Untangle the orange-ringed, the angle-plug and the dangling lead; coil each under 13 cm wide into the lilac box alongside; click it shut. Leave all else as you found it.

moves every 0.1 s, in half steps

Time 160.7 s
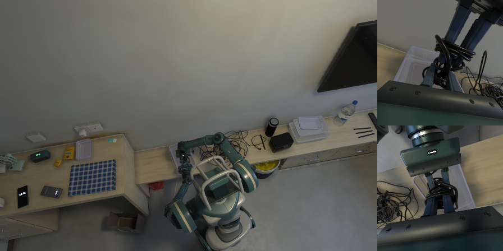C560 R457968444499600499401499488014e525881439 L456977450488511599598484513024e439937333

L499500498500500500490
R503500503 L497500497500498500490
L497500497500498500490
L497500497500500500491
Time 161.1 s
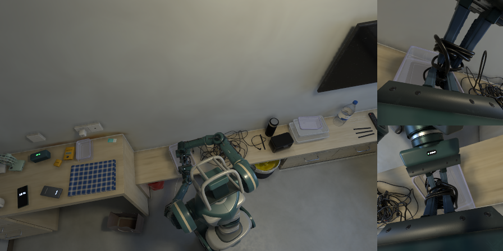C560 R457968444499600499401499488014e525881439 L456977450488511599598484513018e439937333

L496500499500500500491
L496500499500500502491
L496500499499500512492
L495502497498502526492
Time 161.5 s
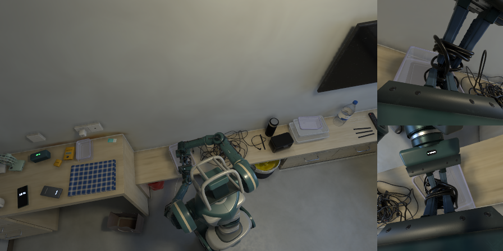C560 R457968444499600499401499488014e525881439 L456977450489511599598487513015e439937333

L497502497496502532493
L496500499496502534500
L498500500496502532500
L498500500497502528500
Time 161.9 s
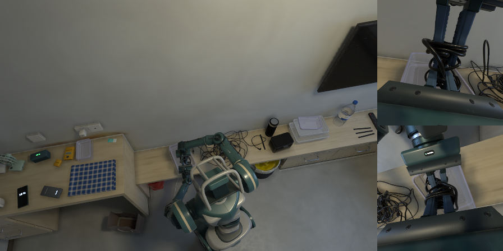C560 R457968444499600499401499488014e525881439 L456977450488510599599507511014e439937333

L499502498498500510500
L499500498500500490500
L499500498503498480500
L498500500503498478500
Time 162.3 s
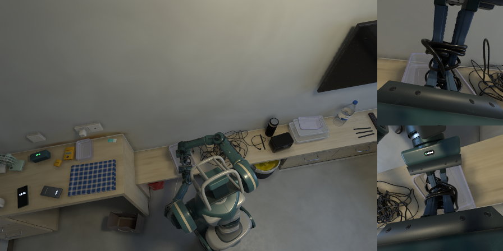C560 R457968444499600499401499488014e525881439 L456977450488511599599507511014e439937333

hold
hold
L497502497500498498500
hold
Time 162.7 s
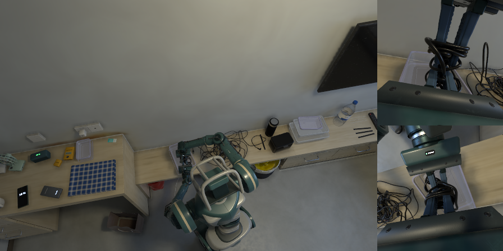C560 R457968444499600499401499488014e525881439 L456977450488510599599501512014e439937333

hold
hold
R501500502500500498510
hold
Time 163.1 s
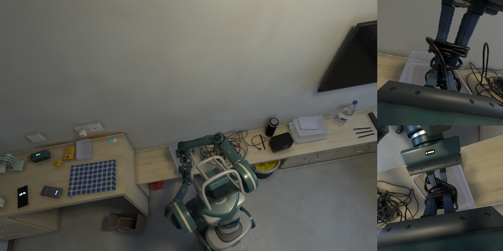C560 R457968444500600499401500488015e525881439 L456977450488510599599501512014e439937333

hold
L498500500
hold
hold
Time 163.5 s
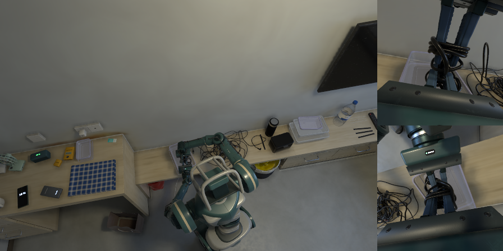C560 R457968444500600499401500488015e524881438 L456977450488510599599501512014e439937333

hold
hold
hold
hold
hold
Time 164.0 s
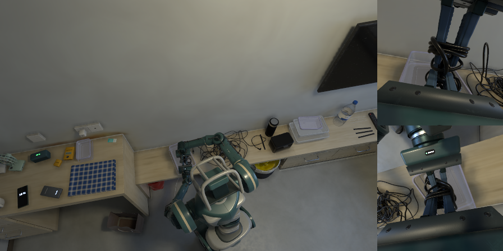C560 R457968444500600499401500488015e524881438 L456977450488510599599501512014e439937333

hold
hold
hold
hold
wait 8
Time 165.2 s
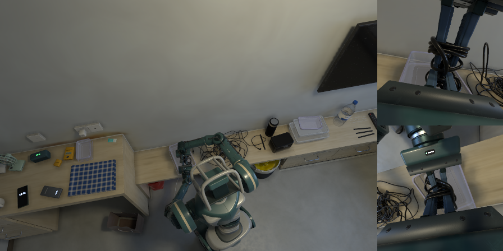C560 R457968444500600499401500488015e524881438 L456977450488510599599501512014e439937333

hold
hold
hold
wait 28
R501498502502500500492 L498500500500500500540
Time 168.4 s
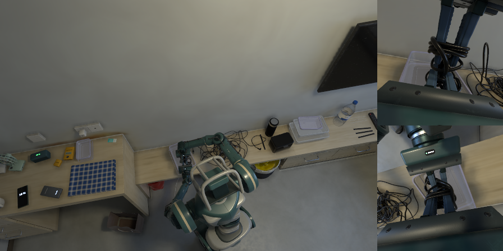C560 R457968444500600499401500488015e524881438 L456977450488510599599501512014e439937333

R501498502502500500492 L498500500500500500540
R501498502500500498493 L498500500500500498540
L500500498500500498540
R500500498500500500500 L500500500500500500540
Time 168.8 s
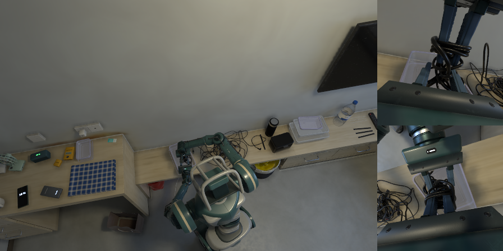C560 R457968444501600500401501488014e524881438 L455977450488510599599500512043e439937333

L500500500500500500540
L502500500500500500540
L502500500500500500540
L502500500500500500535
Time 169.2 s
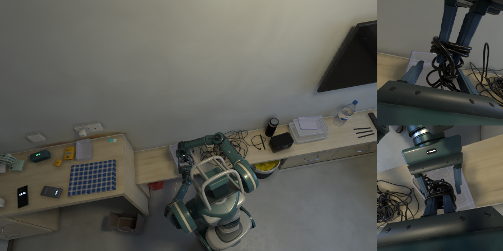C560 R457968444500600500401500488014e525881439 L455977450488510599599501512083e439937333

hold
hold
hold
hold
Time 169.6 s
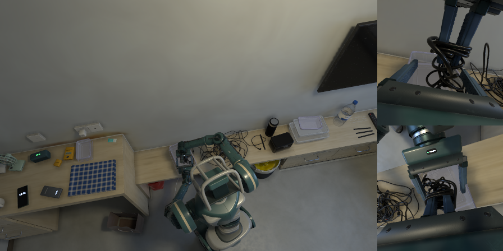C560 R457968444500600500401500488014e525881439 L455977450488510599599500512105e439937333

hold
R498514501
R498528501 L500500500
R498536501
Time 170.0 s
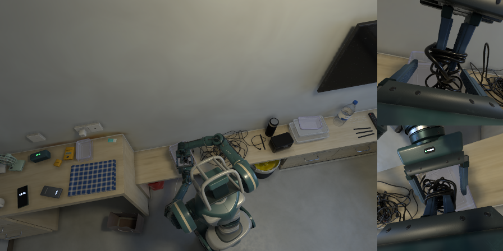C560 R457972444500600500401500488014e524883438 L455977450488510599599500512105e439937333

R498534501 L498500501
R498534501
R498536501
R498536501
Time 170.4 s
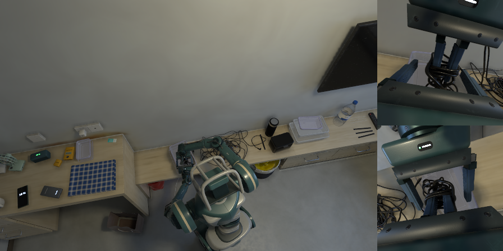C560 R456979445500600500401500488014e522888435 L455977450488510599599501512105e439937333

R498532501 L498502501
R498520501
L500500500
R500500500
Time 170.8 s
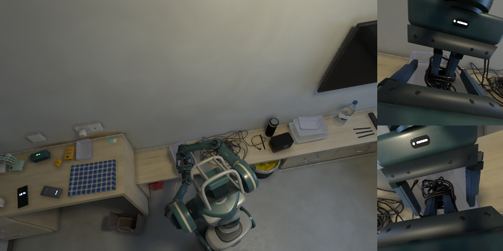C560 R456983445500600500401500488014e521891433 L455977451488510599599501512105e439937333

hold
hold
L500498500500500500465
L500498500500500500460
L500498500500500500460
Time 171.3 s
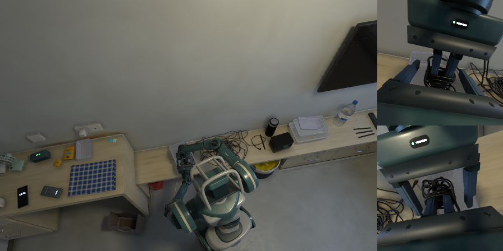C560 R456983445500600500401500488014e521891433 L455977451488510599599501512091e439937333

L500500500500500500460
L500500500500500500460
L500500500500500500460
L500500500500500500490
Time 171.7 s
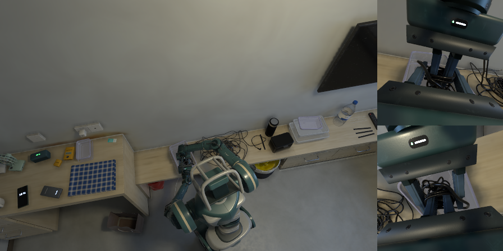C560 R456983445500600500401500488014e521891433 L455977451488510599599500512059e439937333

L498500500500500500490
L498500500500500500490
L498500500500500500490
hold
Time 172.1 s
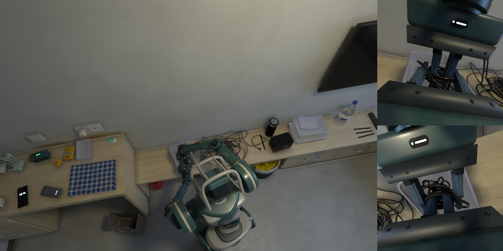C560 R456983445500600500401500488014e521891433 L455977451488510599599500512057e439937333

hold
hold
R502492500e499488504
R502482500
R500476498
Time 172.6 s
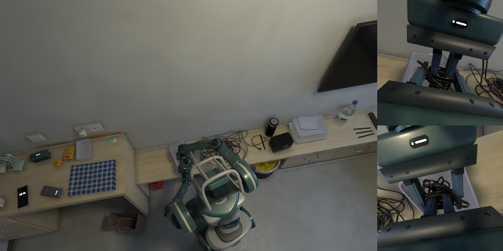C560 R456981445500600500401500488014e521890433 L455975451488509599599500512057e439937333

R499474498
R497468495
R497464495
R496460493
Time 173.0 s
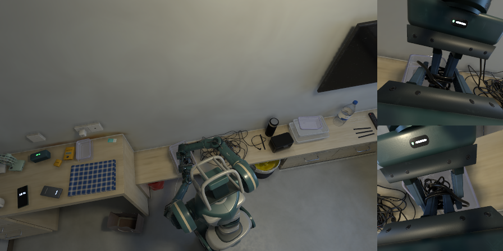C560 R457979445500600501401501488014e522888435 L456973451489508599599500511057e439937333

R494456492
R492452492
R492448492
hold
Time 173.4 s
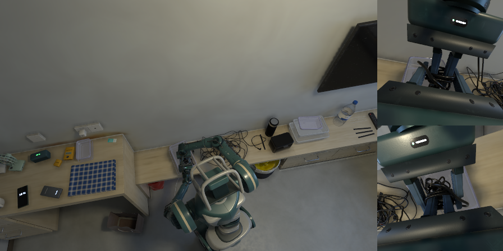C560 R458977446501600501401501489014e522887436 L457971451489506599599500511057e438937332

R490456489
hold
hold
R490456489 L487546495489500510500
L487546495489500520500
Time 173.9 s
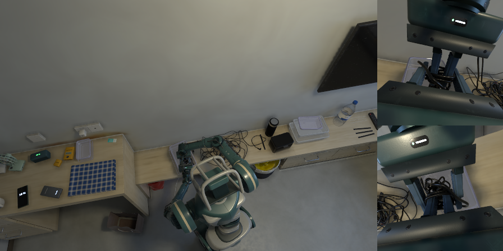C560 R458977446501600501401501489014e523886436 L457971451489506599599501511057e438937332

R491454487 L486546497487502528500
R493454488 L486548497486502532500
L484548496488502524500
R491458487 L484548496488500514500
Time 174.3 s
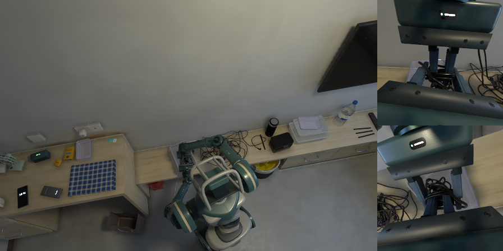C560 R458976445500600501401500489014e524886437 L457971451489506599598517510056e439937332

L484546496488500505490
hold
hold
L486546497
hold
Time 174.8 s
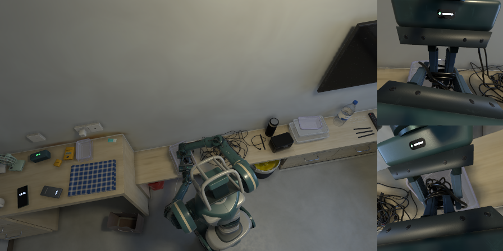C560 R458976445500600501401500489014e524886437 L457971451488506599598518510055e439937332

hold
L486546497493498488500
L486546497494498474500
L486546497494496464500
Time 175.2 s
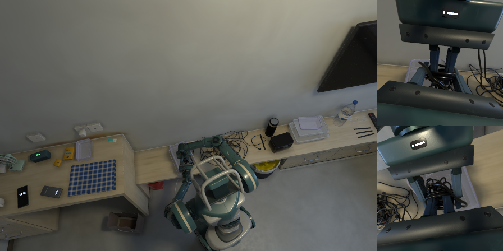C560 R458976445503600502401503489014e523886436 L457971451489507599599508511055e439937332

L484544496495496460500
L484542496498496458500
L484542496497496460500
L484540498497494470500
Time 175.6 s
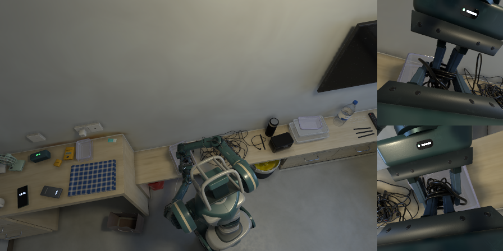C560 R458975445504600502401505488014e521885436 L457972451489507599599488511055e438937332

L484538498495496480500
hold
hold
L484538496493498504500
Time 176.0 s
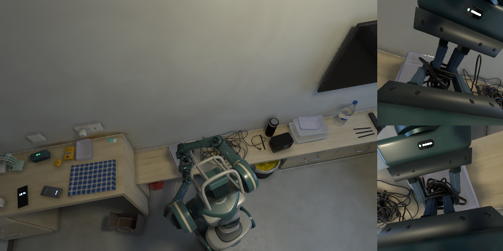C560 R458975445504600502401504488014e522885436 L457972451490507599598486511055e438937332

L484538496491498520500
L486538497489500530500
L488538499487500536500
L488538497488500542500
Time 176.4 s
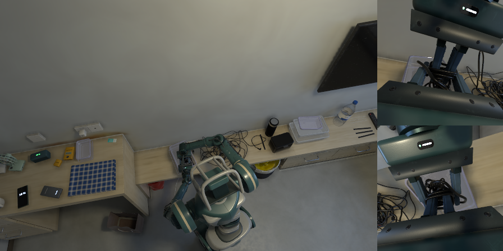C560 R457975445496600501401496488014e525885438 L456972451489508599599501511055e438937332

L488538497487500544500
L490538498490500533500
L492536498491500520500
L492536498490500516500
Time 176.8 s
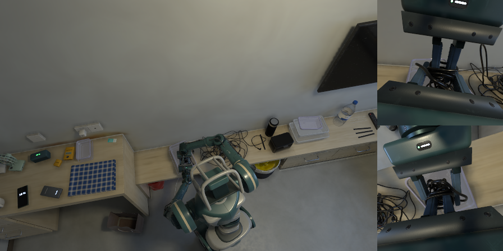C560 R457974445496600500401496488014e526885438 L456972451489507599599513511054e438937332

hold
hold
L493536496492498500500
L493536496494498484500
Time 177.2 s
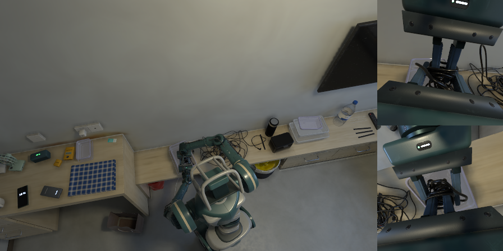C560 R457974445498600500401498488014e525885438 L456972451489507599599509511054e438937332

L490536498496496474500
L488536497497496468500
L488534497497496462500
L486534497497496460490
